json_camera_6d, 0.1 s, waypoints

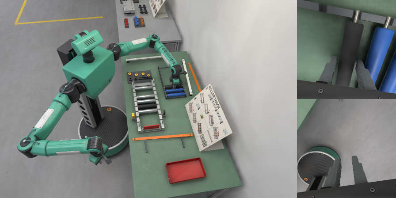R -283 367 1165, -3 60 80, -51 68 -53, 22. L 228 -118 1763, -3 60 80, 15 79 -59, 39. Base. Camera 1350, 3 -61 -80
{"right": {"position": [-0.283, 0.367, 1.165], "rotation": [0.859, 0.423, -0.288, -0.511, 0.675, -0.532], "gripper": 0.022}, "left": {"position": [0.228, -0.118, 1.763], "rotation": [0.988, -0.102, 0.116, 0.151, 0.790, -0.594], "gripper": 0.039}, "base": [0.000, 0.000, 0.000]}

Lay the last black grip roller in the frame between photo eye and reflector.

{"right": {"position": [-0.283, 0.367, 1.165], "rotation": [0.853, 0.431, -0.296, -0.522, 0.667, -0.532], "gripper": 0.022}, "left": {"position": [0.228, -0.118, 1.764], "rotation": [0.989, -0.099, 0.113, 0.147, 0.791, -0.594], "gripper": 0.000}, "base": [0.000, 0.000, 0.000]}
